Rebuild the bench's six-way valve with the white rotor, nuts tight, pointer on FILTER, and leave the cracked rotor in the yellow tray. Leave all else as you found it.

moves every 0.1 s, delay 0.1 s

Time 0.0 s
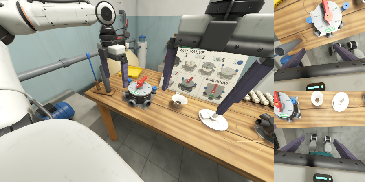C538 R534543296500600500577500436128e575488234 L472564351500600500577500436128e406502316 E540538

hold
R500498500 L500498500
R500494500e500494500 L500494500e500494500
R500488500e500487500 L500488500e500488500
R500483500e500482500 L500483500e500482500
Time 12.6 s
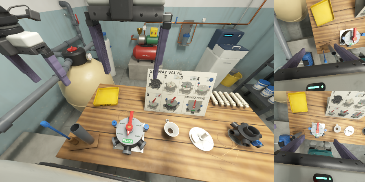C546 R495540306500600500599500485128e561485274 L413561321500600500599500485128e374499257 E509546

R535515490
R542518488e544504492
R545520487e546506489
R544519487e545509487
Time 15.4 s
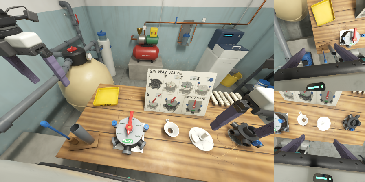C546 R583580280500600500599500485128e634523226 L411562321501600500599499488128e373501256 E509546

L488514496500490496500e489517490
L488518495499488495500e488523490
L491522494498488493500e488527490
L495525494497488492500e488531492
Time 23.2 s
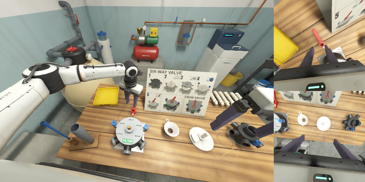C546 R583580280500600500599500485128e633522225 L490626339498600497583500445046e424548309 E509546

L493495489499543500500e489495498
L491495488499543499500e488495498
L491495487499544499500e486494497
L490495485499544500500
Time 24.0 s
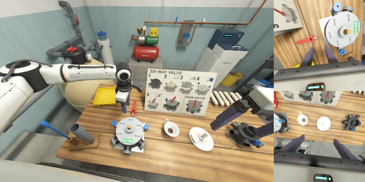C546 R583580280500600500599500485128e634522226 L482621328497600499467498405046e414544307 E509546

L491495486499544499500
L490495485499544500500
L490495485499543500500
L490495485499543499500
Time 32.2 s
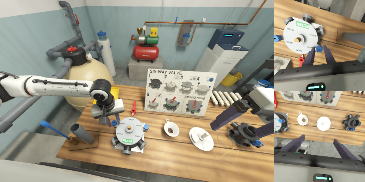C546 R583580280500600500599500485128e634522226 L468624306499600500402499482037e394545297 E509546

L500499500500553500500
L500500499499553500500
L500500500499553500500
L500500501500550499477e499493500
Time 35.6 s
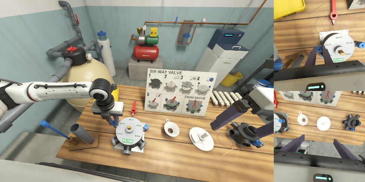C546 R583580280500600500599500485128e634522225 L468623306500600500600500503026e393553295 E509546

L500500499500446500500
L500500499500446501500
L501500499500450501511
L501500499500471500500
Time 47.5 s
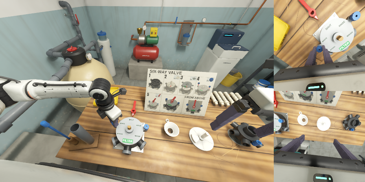C546 R583580280500600500599500485128e634522226 L468623306500600500585500448025e393551295 E509546

L500499500500450500500e501501500
L500499500500450500500
L500498500500453500500
L500499500500470500500
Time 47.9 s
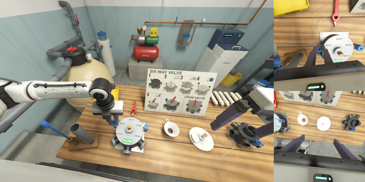C546 R583580280500600500599500485128e634522226 L468623306500600500599500511025e393552295 E509546

hold
hold
hold
L500489500
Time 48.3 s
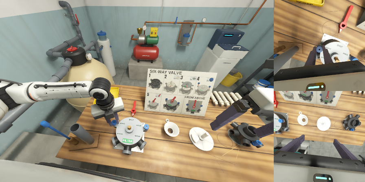C546 R583580280500600500599500485128e634522226 L468622306500600500593500537025e394553295 E509546

L499478501500501500500
L497479504500507500500
L495486507499516500500
L494493508499527500500
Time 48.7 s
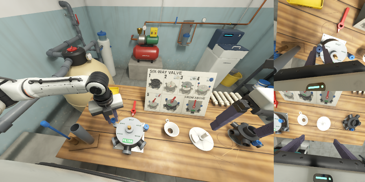C546 R583580280500600500599500485128e634522226 L467615307500600500596500529025e392549295 E509546

L494498508500535500500
L494502509500539500500e496495498
L493505510500540500500e496494498
L492505511501540500500
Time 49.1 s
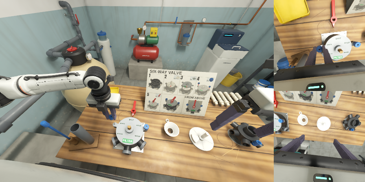C546 R583580280500600500599500485128e634522226 L465614310500600499599500484025e391548294 E509546

L492505511501540500500
L493506510500540500500
L493507509500540500500
L494508509501540500500
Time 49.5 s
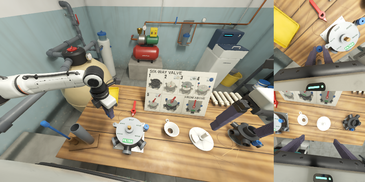C546 R583580280500600500599500485128e634522226 L461617315500600499572500431025e389547293 E509546

L495511508501538500500
L494521509500528500500
L494533509500517500500
L496540505500508500500e503510500
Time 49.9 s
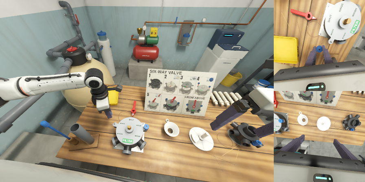C546 R583580280500600500599500485128e634522226 L458625319500600499525499403025e389550292 E509546

L499540501501503500500e504512500
L500530501
L500521500
L500515500
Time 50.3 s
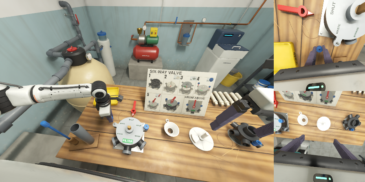C546 R583580280500600500599500485128e634522226 L458639320500600500520500402025e390554292 E509546

L500513500500500500521
L500508499
L500503500
hold
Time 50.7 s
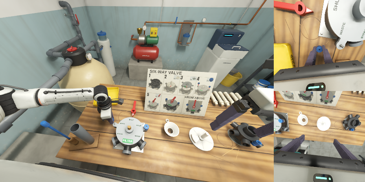C546 R583580280500600500599500485128e634522226 L458645320500600500520500402029e391557292 E509546

hold
L500500500
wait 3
L500487500
L500473500
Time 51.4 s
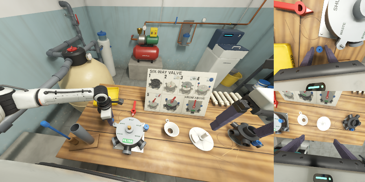C546 R583580280500600500599500485128e634522226 L458645320500600500520500402046e391557292 E509546

L500460500
L502452499
L507450498
L512453496499502500500e507482509
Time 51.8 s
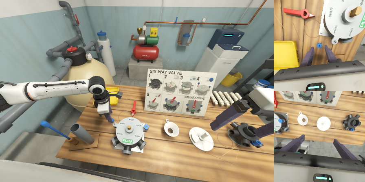C546 R583580280500600500599500485128e634522226 L458628320500600500520500402046e389551292 E509546

L517465494499508500500e512484512
L518477493500516500500
L517487493500527500500
L515492494499536500500
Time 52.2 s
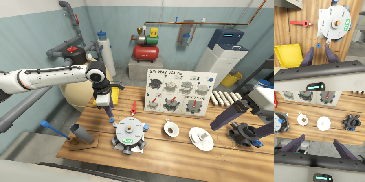C546 R583580280500600500599500485128e633522226 L464613317500600500508500400046e392544296 E509546

L516496495499540500500
L517497495500540500500
L518498493500540500500
L520499492500541500500e517498510
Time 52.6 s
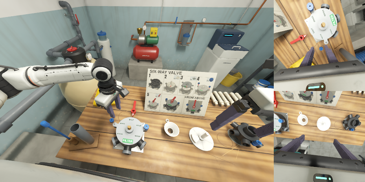C546 R583580280500600500599500485128e634522226 L472610315500600500452500412046e398544300 E509546

L523501492500541500500e520497511
L524503492500540500500e523499511
L525504491500540500500e521501510
L525503491500540499500e523500509
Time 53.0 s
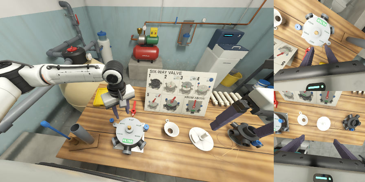C546 R583580280500600500599500485128e634522226 L481610311499600500410499456046e407543305 E509546

L525503491500541499500
L525503491500541500500
L525503491500540500500
L525503491500540499500
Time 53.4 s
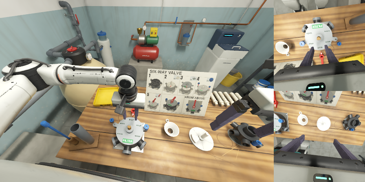C546 R583580280500600500599500485128e634522226 L494612307499600500403499524046e420544309 E509546

L525503491500540499500
L525503491500540500500
L525503492500540500500
L524503492499539499500
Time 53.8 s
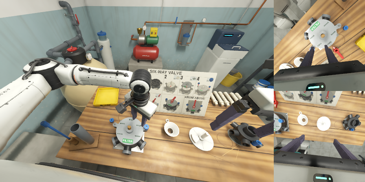C546 R583580280500600500599500485128e634522226 L503613303499600500428499570046e429544311 E509546

L519502493499531499500
L513502495500521500500e513497501
L507501498501511500500
hold
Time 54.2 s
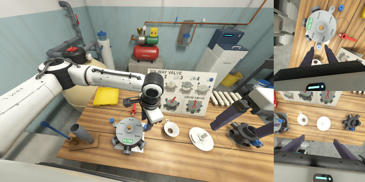C546 R583580280500600500599500485128e634522226 L512614300499600500470500595046e438543312 E509546

hold
hold
L500508500499500499500
L499516499
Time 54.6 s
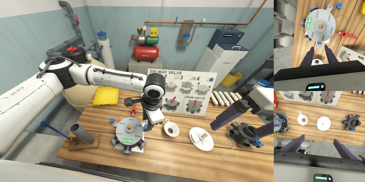C546 R583580280500600500599500485128e634522226 L512614300499600500471500596046e438543312 E509546

L499518500
L500516500
L500513500
L500509500500500500460
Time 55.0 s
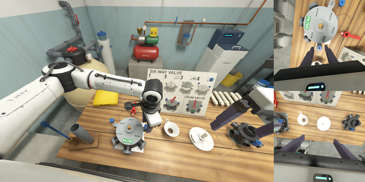C546 R583580280500600500599500485128e634522226 L512621300500600499471501596046e438547311 E509546

L500506500500500500460
L500503500500500500460
hold
hold
